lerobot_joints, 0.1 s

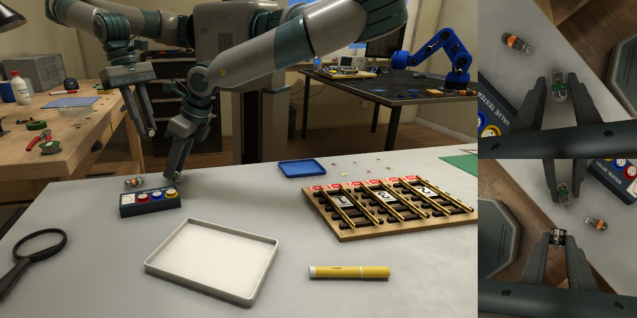R joints 102 13 -102 106 -79 60 -1, 516 104 121, -3 31 -95, 100 1 -2, 24. L joints 103 57 -122 125 85 -43 -3, 518 205 30, 15 -40 -91, -94 -35 0, 34. Torso joints 636. Camera 931 790 363, -69 -60 -40, -65 76 -2
{"right_j1.pos": 102.3, "right_j2.pos": 13.4, "right_j3.pos": -102.2, "right_j4.pos": 105.7, "right_j5.pos": -79.3, "right_j6.pos": 60.1, "right_j7.pos": -0.9, "right_grip.pos": 19, "left_j1.pos": 103.2, "left_j2.pos": 56.6, "left_j3.pos": -122.4, "left_j4.pos": 124.9, "left_j5.pos": 84.8, "left_j6.pos": -43.3, "left_j7.pos": -3.0, "left_grip.pos": 26, "t1.pos": 636.1}

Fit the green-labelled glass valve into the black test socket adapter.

{"right_j1.pos": 102.3, "right_j2.pos": 13.4, "right_j3.pos": -102.2, "right_j4.pos": 105.7, "right_j5.pos": -79.3, "right_j6.pos": 60.1, "right_j7.pos": -0.9, "right_grip.pos": 12, "left_j1.pos": 101.7, "left_j2.pos": 56.5, "left_j3.pos": -122.7, "left_j4.pos": 124.5, "left_j5.pos": 83.0, "left_j6.pos": -42.4, "left_j7.pos": -2.5, "left_grip.pos": 26, "t1.pos": 636.2}
